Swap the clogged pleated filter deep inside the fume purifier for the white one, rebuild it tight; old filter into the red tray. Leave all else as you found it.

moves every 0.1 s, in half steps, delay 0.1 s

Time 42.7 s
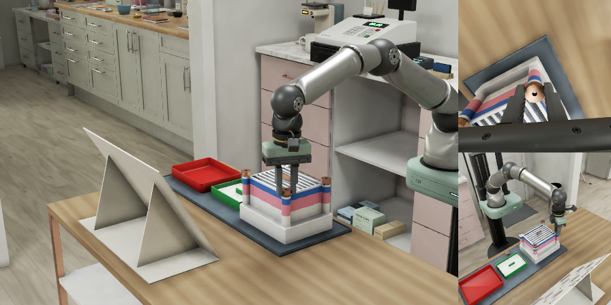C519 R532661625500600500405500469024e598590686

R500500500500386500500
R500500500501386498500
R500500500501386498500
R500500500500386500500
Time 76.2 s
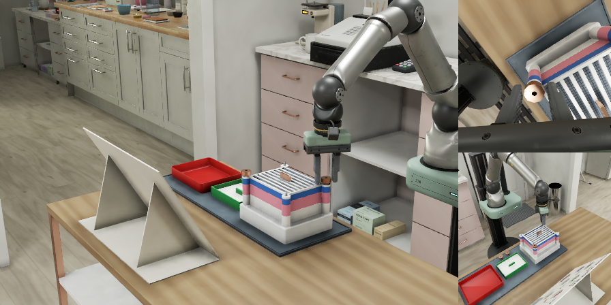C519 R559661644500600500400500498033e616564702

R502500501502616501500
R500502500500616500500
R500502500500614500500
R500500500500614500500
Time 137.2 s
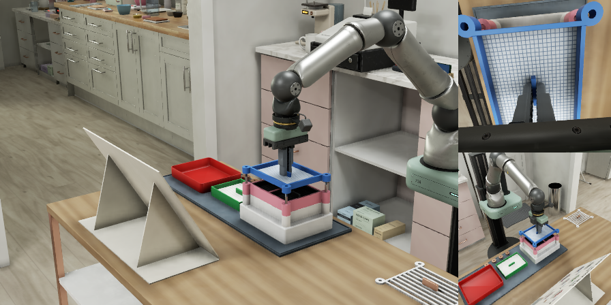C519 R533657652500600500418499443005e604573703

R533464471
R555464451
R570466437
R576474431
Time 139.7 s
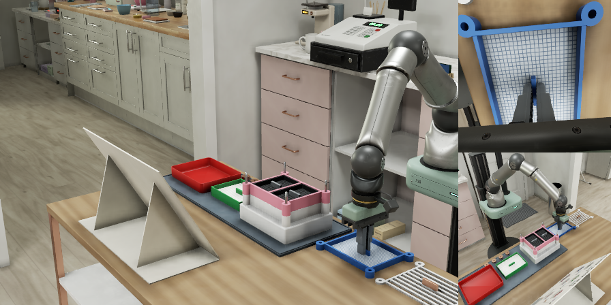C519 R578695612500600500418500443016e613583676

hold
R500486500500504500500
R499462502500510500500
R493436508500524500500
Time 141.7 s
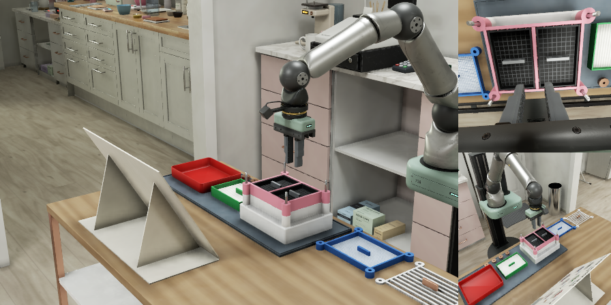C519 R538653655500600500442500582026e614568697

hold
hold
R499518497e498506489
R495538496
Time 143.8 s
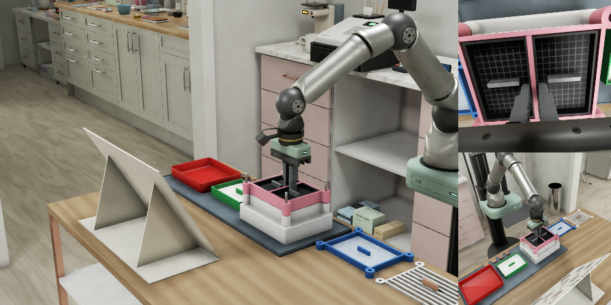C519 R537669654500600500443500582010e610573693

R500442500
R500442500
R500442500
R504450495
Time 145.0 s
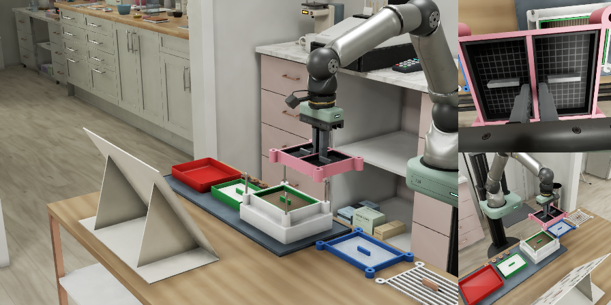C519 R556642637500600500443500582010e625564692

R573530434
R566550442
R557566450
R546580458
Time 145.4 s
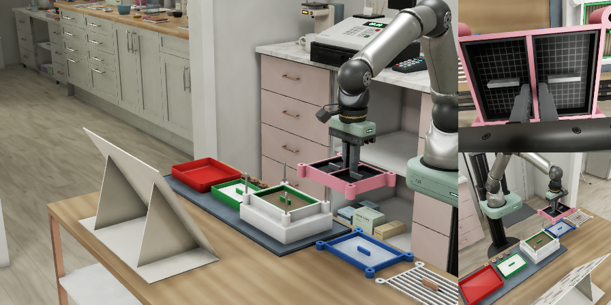C519 R572649623500600500443500582010e630565687

R536590468
R525596477
R515598486
R509592492
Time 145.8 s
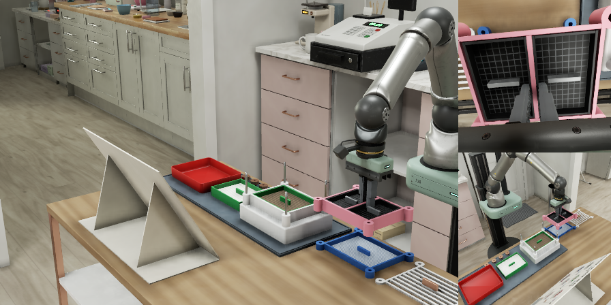C519 R580668615500600500443500582010e630570679

R505578497
R502556501
R500534500
R500516500
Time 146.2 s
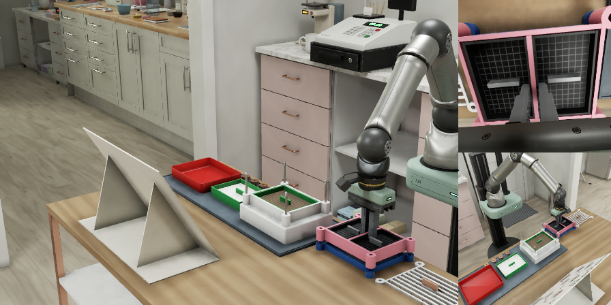C519 R582686614500600500443500582010e627576673

hold
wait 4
R500504500500500500516
hold
hold
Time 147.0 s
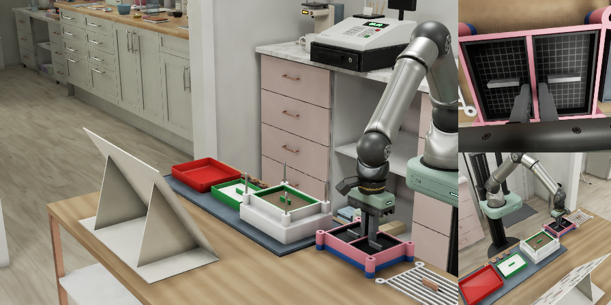C519 R582687614500600500443500582010e626577673

hold
hold
hold
R500474500500498500500
R497448503500492500500
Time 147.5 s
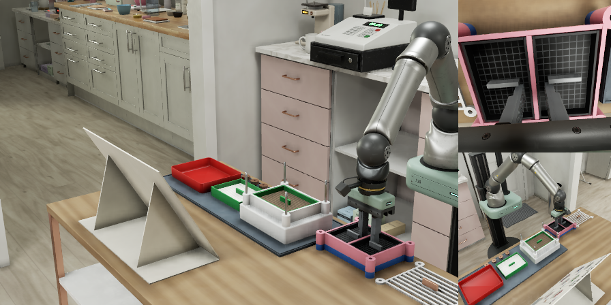C519 R582688614500600500443500582026e626577673

R480430514500470500500
R463430528500446500500
R444436542500432500500
R430446552500426500500
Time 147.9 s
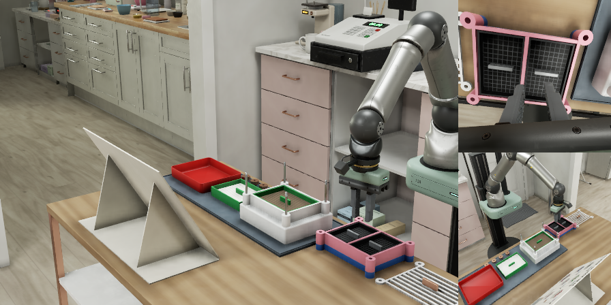C519 R576673618500600500422500562026e626572680

R421456558500424500500e467492542
R419462559500424500500
R418468561500424500500
R416472562500424500500
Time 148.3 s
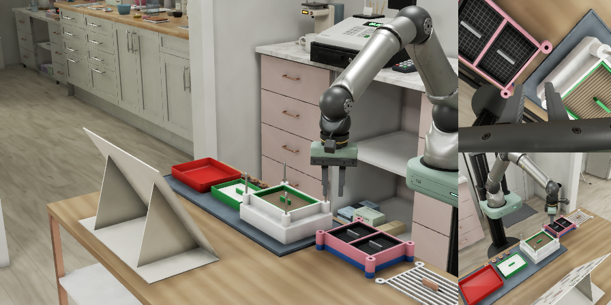C519 R559663631500600499400500509026e618569689

R417474563500424500500
R421478560500428500500
R433484549500440500500
R452490536500456500500
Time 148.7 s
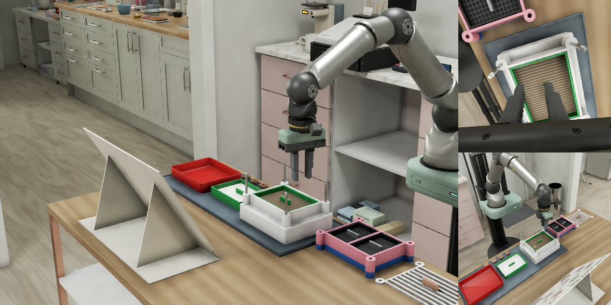C519 R541658644500600500410500456026e608571698

R475494519499476502500
hold
hold
hold
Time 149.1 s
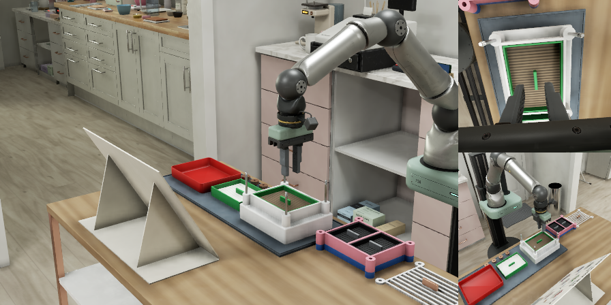C519 R536656648500600499418500442026e605573701

B500499500
B500491500
B500478500
R497500503 B500469499
B500472499
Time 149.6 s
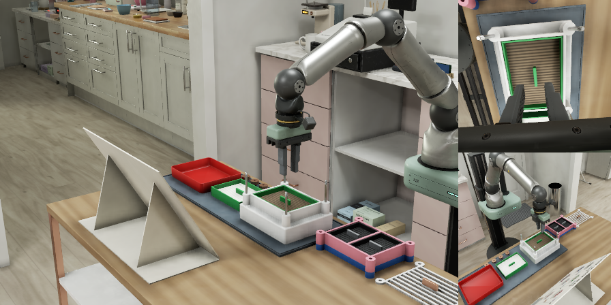C519 R534657651500600500418499443026e603573705

B500485500
hold
hold
hold
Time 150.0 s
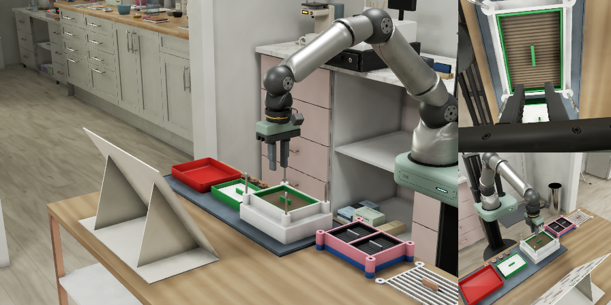C519 R529656658500600499418499443026e598573711

hold
hold
R505522491
R512546483
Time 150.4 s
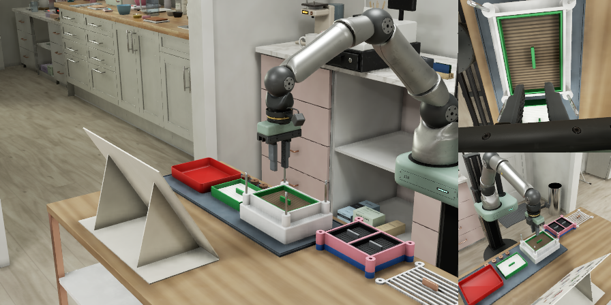C519 R529657657500600499418499443026e598573711

R516562478
R515564480
R510554484
R505544491
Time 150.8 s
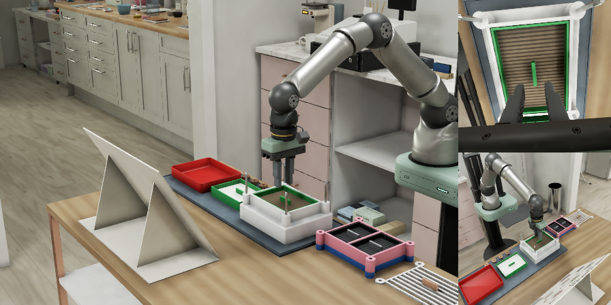C519 R532668653500600499418500443026e596576708

R503536497
R503532499
R500520500
hold
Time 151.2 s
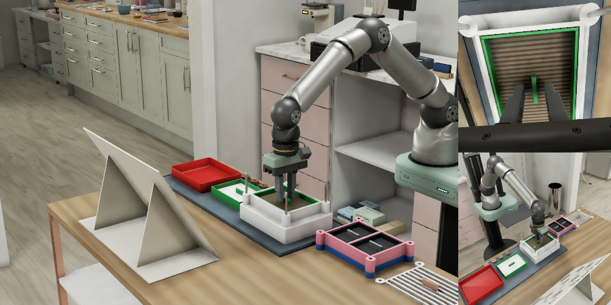C519 R533677652500600500418500443026e594579706

hold
hold
R500500500500500500474
hold
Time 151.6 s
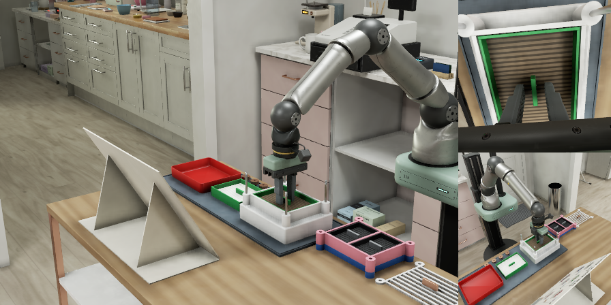C519 R533678652500600499418499443026e594579706

hold
hold
R500488500
R500468500
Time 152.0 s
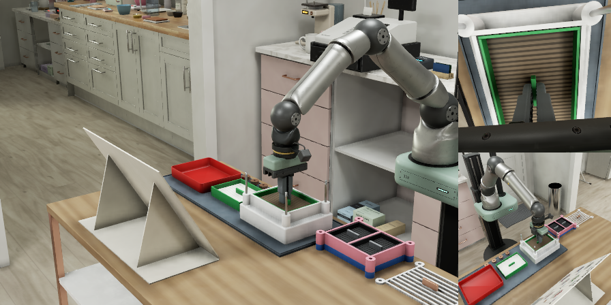C519 R533678652500600500418500443005e594579706

R500444500
R500430500
R500424500
R500420500
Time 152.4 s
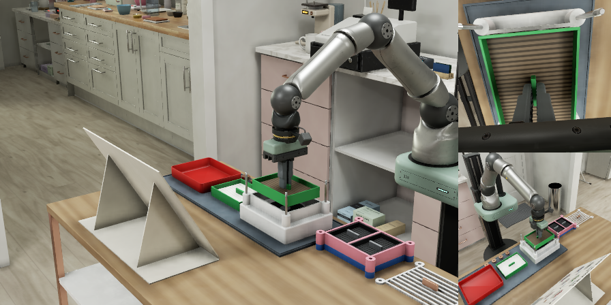C519 R533665652500600499418499443005e597576707

R492430510
R482452528
R464472551
R450482574
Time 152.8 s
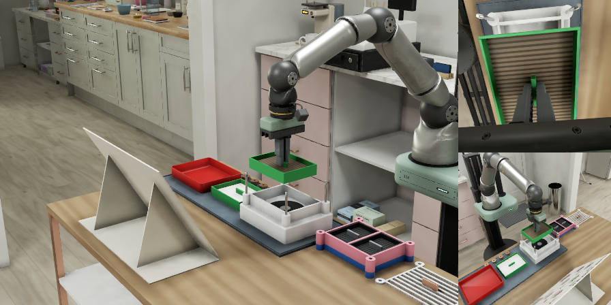C519 R530652656500600499418499443005e599572710

R441490588
R438498591
R438504591
R437506593
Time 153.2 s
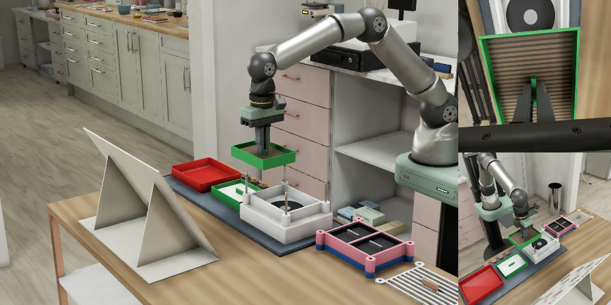C519 R517650675500600499418500443005e595573718

R438512591
R438516589
R438520589
R438522589
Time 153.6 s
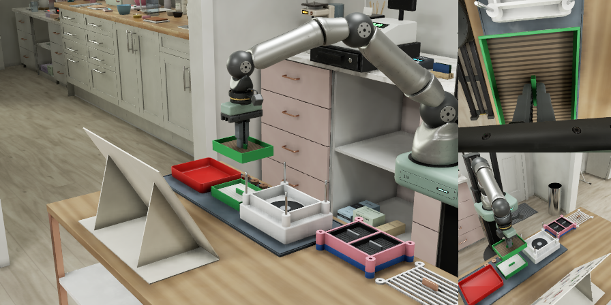C519 R503653695500600499418500443005e588577726

R440528590
R441534588
R442542584
R445548581500498500500
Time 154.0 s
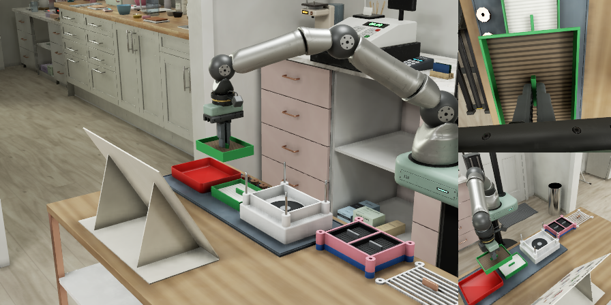C519 R490660715500600499418500443005e579587733

R449558576
R454572569
R466582552
R479586531
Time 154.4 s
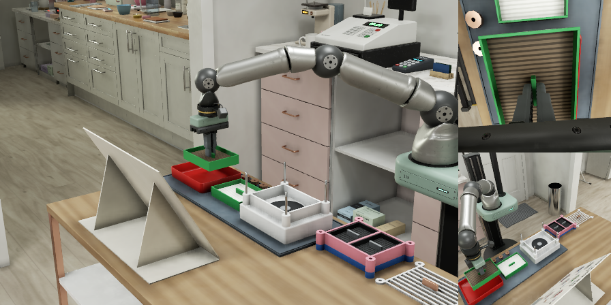C519 R480674731501600499418500442005e569603740

R489574513
R497552503
R500526500
hold
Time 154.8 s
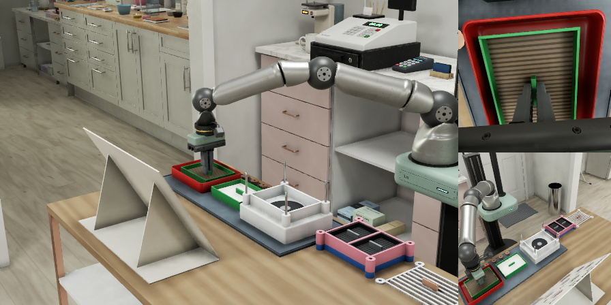C519 R478688734500600499419500442005e566612742

R500504500
hold
hold
R500504500500500500521
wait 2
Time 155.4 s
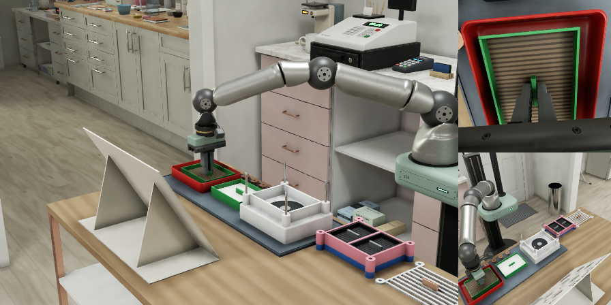C519 R478689734500600499418500442022e566612742

hold
R501488498
R501470498
R502460494
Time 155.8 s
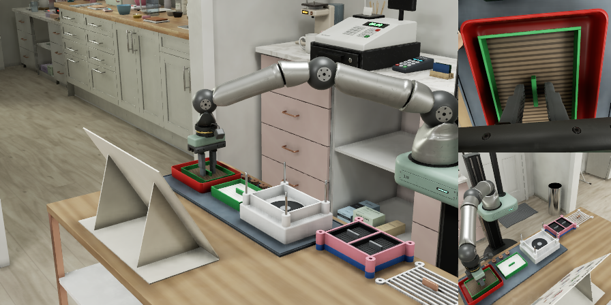C519 R478688734500600499418500442026e566612742

R509464486
R522468467
R536472444
R548474427
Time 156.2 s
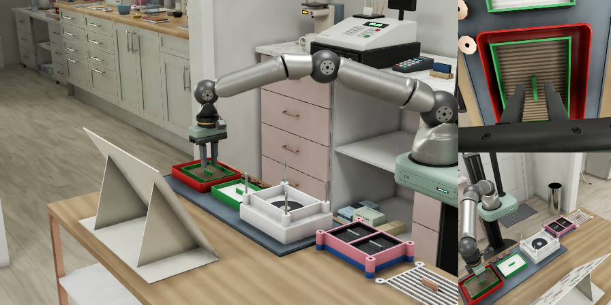C519 R480680730500600499418500442026e568605740

R552476421
R553478419
R553482419500502500500
R548486427
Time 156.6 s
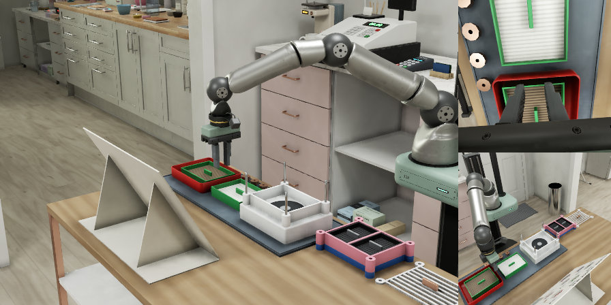C519 R491675713500600499418499442026e576592733

R538488443
R524494466
R509496486
R501500498
